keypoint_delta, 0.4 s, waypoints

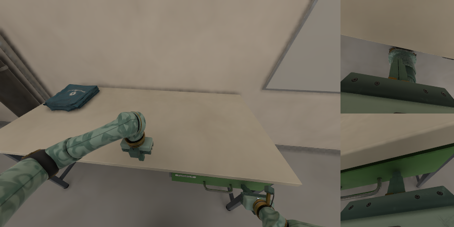R 383 675 204, 8 63 77, 99 1 -11, 0. L -125 467 256, 0 100 0, 99 0 -12, 0. Base. Head 7 40. Camera 1401, 0 64 77, 100 0 0

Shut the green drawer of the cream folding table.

R502500506500500500500500500 L500501501507499500498499501 B500499500 E501500
